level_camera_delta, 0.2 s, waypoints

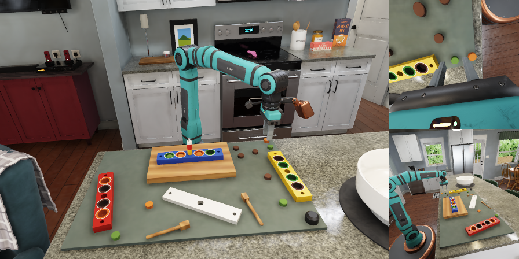R 274 530 895, -1 100 0, -5 0 100, 40. Base. Camera 610, -3 48 88, 100 5 0

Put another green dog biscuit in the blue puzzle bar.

R518518498500500499500 B500500500
